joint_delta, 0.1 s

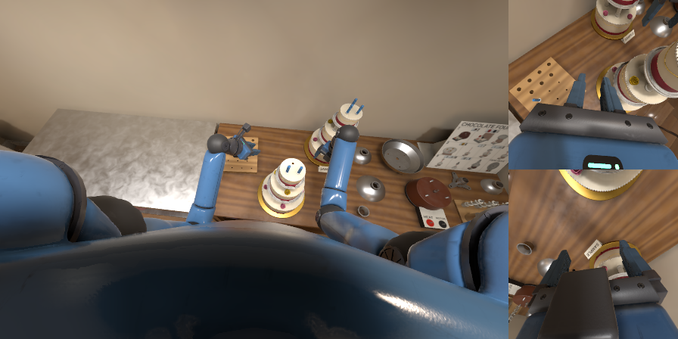R joints 11 15 93 0 -108 -150, 515 -299 235, 0 0 -100, 65 76 0, 94. L joints -9 -2 119 27 -83 142, 500 49 323, 44 -52 -73, -78 -63 -2, 30. Torso joints 835. Base. Camera 91 6 979, 42 5 -90, 11 -99 0

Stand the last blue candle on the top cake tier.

R500501499500500500500 L536497435495572483500 B500500500
